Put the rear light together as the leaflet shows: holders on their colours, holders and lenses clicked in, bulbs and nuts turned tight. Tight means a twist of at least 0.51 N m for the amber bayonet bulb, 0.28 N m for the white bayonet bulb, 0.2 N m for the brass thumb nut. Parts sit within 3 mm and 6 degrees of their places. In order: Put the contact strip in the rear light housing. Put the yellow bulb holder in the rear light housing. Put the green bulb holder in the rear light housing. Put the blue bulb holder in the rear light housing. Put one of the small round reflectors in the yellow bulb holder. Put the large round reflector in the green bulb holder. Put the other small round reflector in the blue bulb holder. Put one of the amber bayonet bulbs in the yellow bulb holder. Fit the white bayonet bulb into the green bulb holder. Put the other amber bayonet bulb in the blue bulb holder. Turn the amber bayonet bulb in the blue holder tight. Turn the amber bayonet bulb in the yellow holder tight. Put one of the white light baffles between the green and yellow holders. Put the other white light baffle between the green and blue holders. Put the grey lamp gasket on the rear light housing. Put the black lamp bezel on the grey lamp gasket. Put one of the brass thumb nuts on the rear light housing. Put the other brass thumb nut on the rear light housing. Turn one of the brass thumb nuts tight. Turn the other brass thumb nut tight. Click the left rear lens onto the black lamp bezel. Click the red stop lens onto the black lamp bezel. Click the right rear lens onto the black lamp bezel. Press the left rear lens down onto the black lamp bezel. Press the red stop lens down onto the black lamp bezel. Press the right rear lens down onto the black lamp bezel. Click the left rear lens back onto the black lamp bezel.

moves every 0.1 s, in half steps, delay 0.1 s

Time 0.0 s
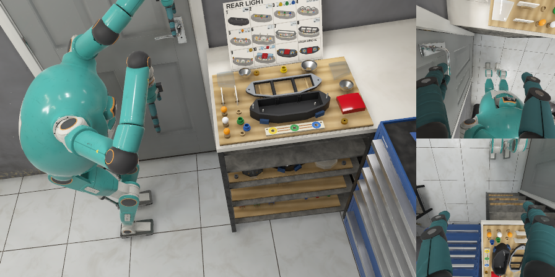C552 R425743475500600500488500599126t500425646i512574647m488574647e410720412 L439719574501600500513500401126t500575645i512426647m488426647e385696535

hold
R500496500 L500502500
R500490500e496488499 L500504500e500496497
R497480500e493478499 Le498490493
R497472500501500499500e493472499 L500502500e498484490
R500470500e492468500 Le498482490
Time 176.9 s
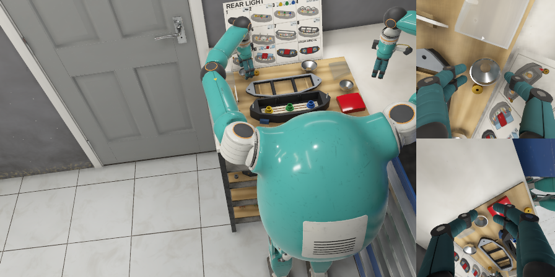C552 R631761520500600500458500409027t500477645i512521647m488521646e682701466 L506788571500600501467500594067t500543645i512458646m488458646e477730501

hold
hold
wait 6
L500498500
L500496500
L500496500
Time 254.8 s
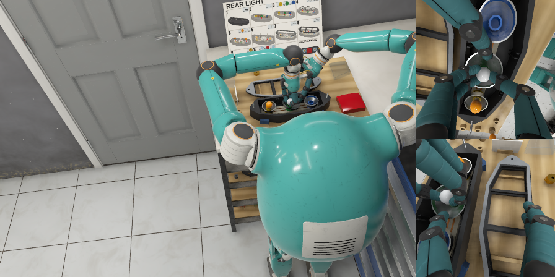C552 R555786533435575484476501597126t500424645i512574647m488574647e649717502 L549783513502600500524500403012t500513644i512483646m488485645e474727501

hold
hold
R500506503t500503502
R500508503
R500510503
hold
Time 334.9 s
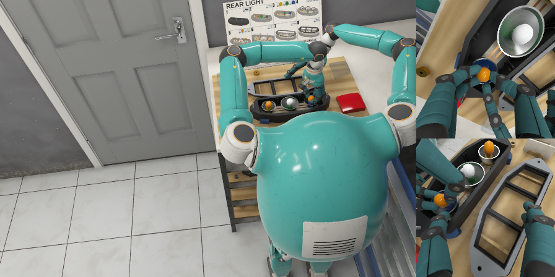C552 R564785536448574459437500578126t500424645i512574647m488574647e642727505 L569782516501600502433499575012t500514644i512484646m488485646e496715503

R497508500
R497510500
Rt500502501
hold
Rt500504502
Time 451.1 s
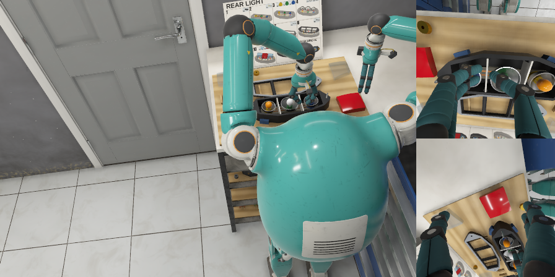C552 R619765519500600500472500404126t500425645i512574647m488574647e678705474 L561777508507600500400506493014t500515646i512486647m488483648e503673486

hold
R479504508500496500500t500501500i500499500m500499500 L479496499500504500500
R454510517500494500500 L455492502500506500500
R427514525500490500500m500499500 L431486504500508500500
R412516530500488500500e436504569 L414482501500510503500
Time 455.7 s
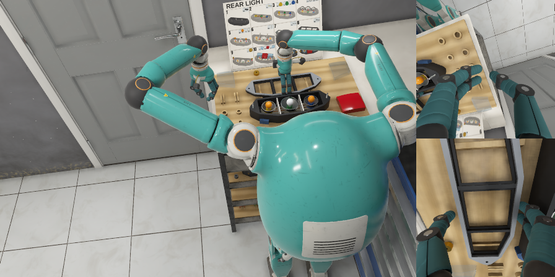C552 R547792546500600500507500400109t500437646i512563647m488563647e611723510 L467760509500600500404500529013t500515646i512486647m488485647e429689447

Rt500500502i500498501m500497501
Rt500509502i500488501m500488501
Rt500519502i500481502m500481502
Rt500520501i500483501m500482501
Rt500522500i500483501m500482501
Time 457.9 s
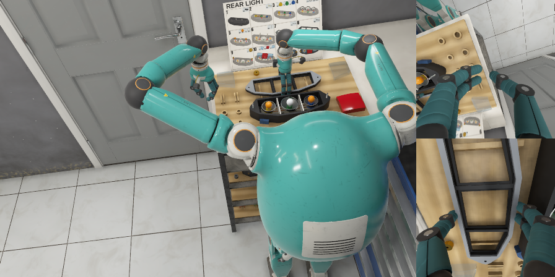C552 R547791546500600501507501400100t500441647i512558648m488558647e611723510 L467760509500600500404500529013t500515646i512486647m488485647e429689447

R500488500
R500488500
R500490500
hold
R500498500
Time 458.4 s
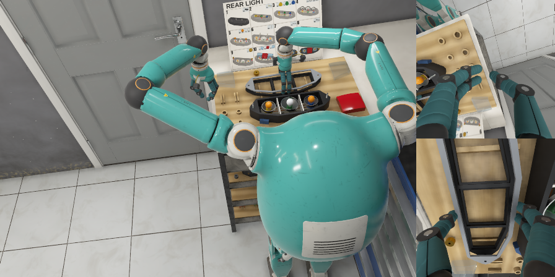C552 R547788546500600500507500400100t500441647i512558648m488558647e611722510 L467760509500600500404500529013t500515646i512486647m488485647e429689447

hold
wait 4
R500482500
R500462494
R502456469
R505462439e534466499
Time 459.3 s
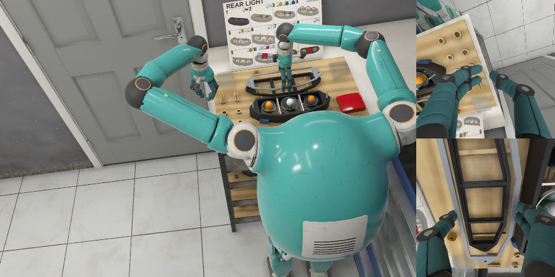C552 R547782545500600501507501400100t500441647i512558648m488558647e612719510 L467760509500600500404500529013t500515646i512486647m488485647e429689447

R506470415e538466497
R505476401e537474496
R505476398499500501500e531476493 Le503494497
R505482404e522480494
R505496428
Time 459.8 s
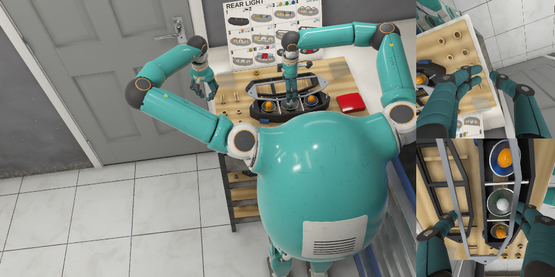C552 R549775520499600501507501400100t500441647i512558648m488558647e621712509 L467760509500600500404500529013t500515646i512486647m488485647e428689447

R501512455
R501512479
hold
hold
hold
hold
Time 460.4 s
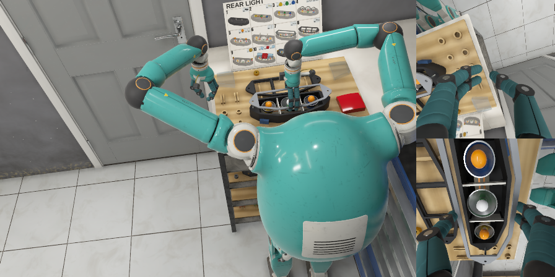C552 R549776512500600500507500400100t500441647i512558648m488558647e623711508 L467760509500600500404500529013t500515646i512486647m488485647e429689447

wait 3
R500504500
R500508500501500501500
R500510500
R500508500
R500508500
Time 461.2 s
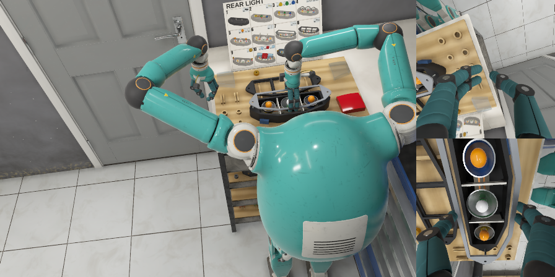C552 R549778512499600501507501400100t500441647i512558648m488558647e623712508 L467760509500600500404500529013t500515646i512486647m488485647e429689447

R500506500
R500506500
R500506500
R500506500
R500506500
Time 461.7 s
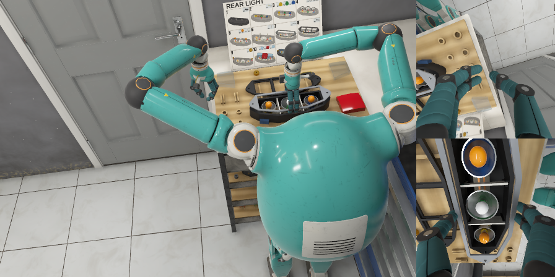C552 R549780512499600501507501400100t500441647i512558648m488558647e623713509 L467760509500600500404500529013t500515646i512486647m488485647e429689447

hold
hold
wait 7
R500500503
hold
R500502500
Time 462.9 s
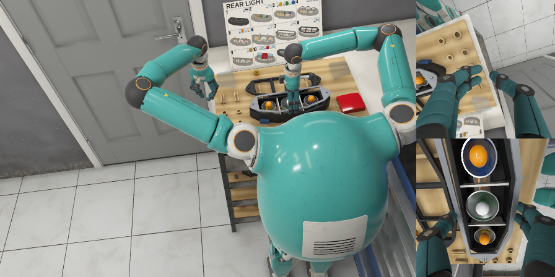C552 R549780512499600501507501400100t500441647i512558648m488558647e623713509 L467760509500600500404500529013t500515646i512486647m488485647e429689447

hold
hold
hold
R500500497500502500500
R499500499
R499502501500500500500
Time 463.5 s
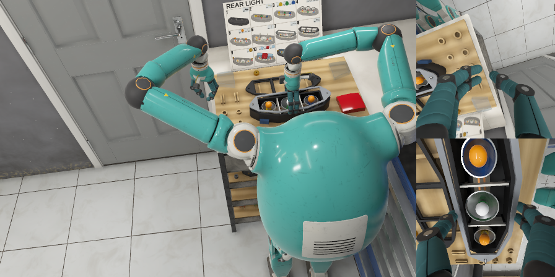C552 R549781512499600501506501400100t500441647i512558648m488558647e623713509 L467760509500600500404500529013t500515646i512486647m488485647e429689447

hold
R500500500
hold
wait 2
R500504500
R500510500
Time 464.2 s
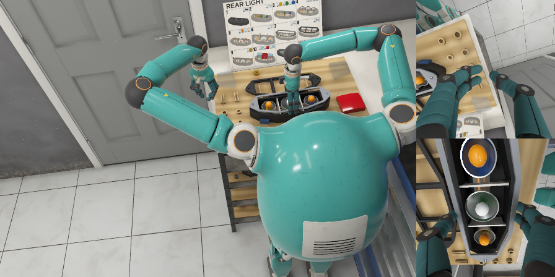C552 R549781512499600501506501400100t500441647i512558648m488558647e623714509 L467760509500600500404500529013t500515646i512486647m488485647e429689447

R500514500
R500512500
R500512500
R500512500
hold
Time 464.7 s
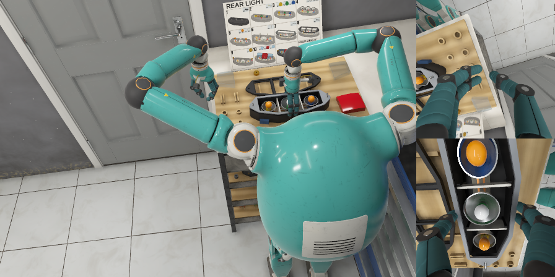C552 R549784512499600501506501400100t500441647i512558648m488558647e623715509 L467760509500600500404500529013t500515646i512486647m488485647e429689447

hold
Rt500517501i500488501m500487501
Rt500506501i500496501m500496501
Rt500499500i500501500m500501500
R500504500t500498500i500502500m500502500
Rt500497500i500503500m500503500
Rt500496500i500504500m500504500
Rt500494499i500505500m500504500
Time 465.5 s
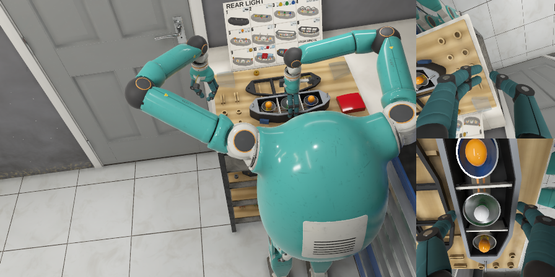C552 R549785512499600501506501400106t500438647i512561647m488561647e623716509 L467760509500600500404500529013t500515646i512486647m488485647e429689447

Rt500496499i500502500
Ri500501499
hold
Rm500501500
Ri500501500
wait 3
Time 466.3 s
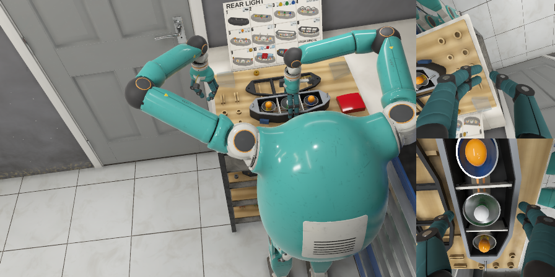C552 R549785512499600501506501400116t500433646i512566647m488566647e623716509 L467760509500600500404500529013t500515646i512486647m488485647e429689447

hold
R500498500
R500486500
R500472500
R500466500
R500468500
R501482501
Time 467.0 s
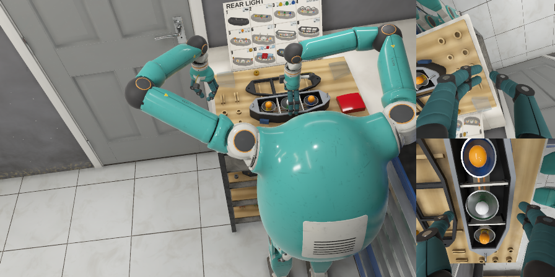C552 R549779512499600501506501400116t500433646i512566647m488566647e623713509 L467760509500600500404500529013t500515646i512486647m488485647e429689447

R500494500
hold
hold
R498492517t500498500i500502500m500502500
R497486541e494490500
R495490569e489494500
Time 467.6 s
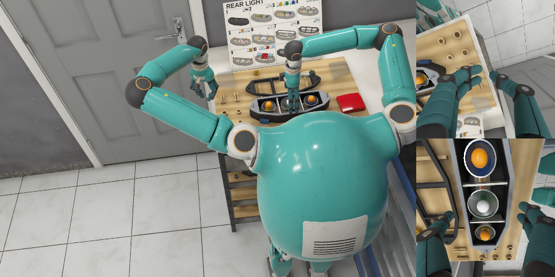C552 R549777513499600501506501400117t500433646i512566647m488567647e623712508 L467760509500600500404500529013t500515646i512486647m488485647e429689447

R493498589
R493500601
R493506601500502500500
R493522587
R495540567501500499500
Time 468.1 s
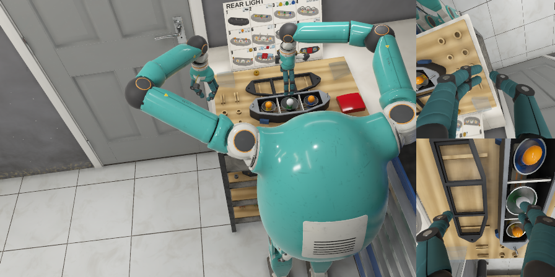C552 R547776537499600500506500400120t500431646i512568647m488568647e617714509 L467760509500600500404500529013t500515646i512486647m488485647e429689447

R497550538501500499500
R499548516e490520502
R499530504
R500510500
hold
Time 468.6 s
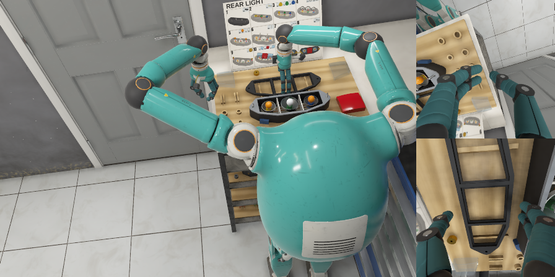C552 R547786546500600500505500400120t500431646i512568647m488568647e611721510 L467760509500600500404500529013t500515646i512486647m488485647e429689447

hold
hold
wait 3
R500510500
R503522500499498499500
R503528500
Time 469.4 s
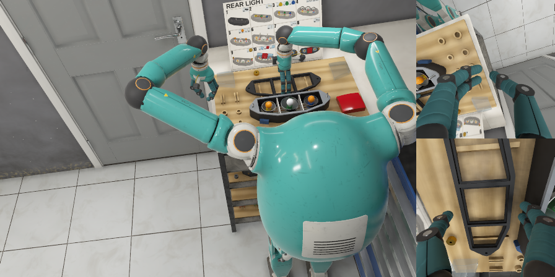C552 R547788546500600500506500400120t500431646i512568647m488568647e611721510 L467760509500600500404500529013t500515646i512486647m488485647e429689447

R500526500
R500522500
R500516500
hold
hold
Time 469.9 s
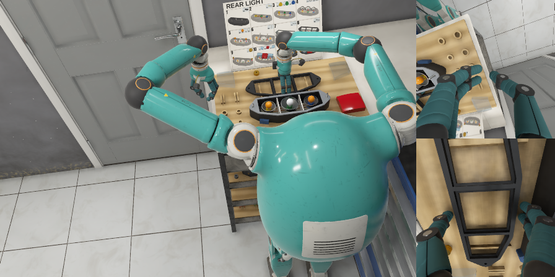C552 R547794546500600500506499400120t500431646i512568647m488568647e610725510 L467760509500600500404500529013t500515646i512486647m488485647e429689447

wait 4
Rt500509500i500492500m500492500
Rt500512500i500488500m500489500
Rm500489500
Rt500504501i500498501m500498501
Rt500515502i500491502m500492502
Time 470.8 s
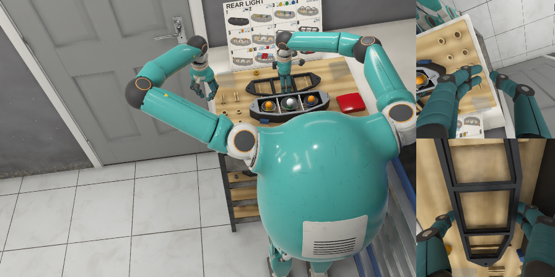C552 R547794546500600500506500400103t500439646i512559647m488560647e610725510 L467760509500600500404500529013t500515646i512486647m488485647e429689447

R500500500t500527502i500482503m500483503
R500502500t500528501i500480502m500480502
Rt500530499i500477501m500478501
Ri500476500m500477500
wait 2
R500500500
R500498500t500529499i500478501m500479501
